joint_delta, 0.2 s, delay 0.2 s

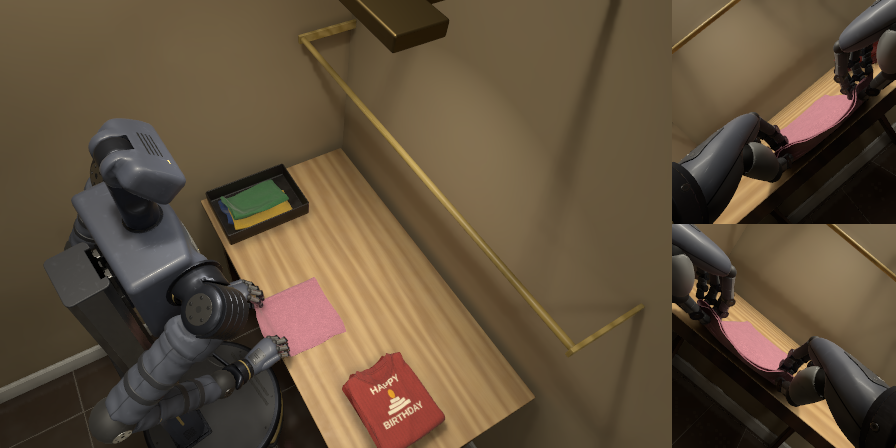R joints -58 -2 -2 109 -12 21 7, 223 -175 833, 57 4 -82, 82 7 57, 1, tips 16 42 122, 21 57 125, 4 58 124, -13 54 122, -27 57 109. L joints -32 17 -48 103 -101 -28 97, 251 -20 833, 51 -23 -83, -76 34 -56, 1, tips 16 -41 122, 21 -57 124, 4 -58 125, -12 -54 121, -28 -56 110. Torso joints 838. Base. Camera -48 -697 2248, 39 44 -81, 78 -62 4

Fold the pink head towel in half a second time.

R504555473633527275499499t501509496i499493498m500498499r500501500 L517485522608936494056499t500497500i500503499m500500500r500499500l500499500
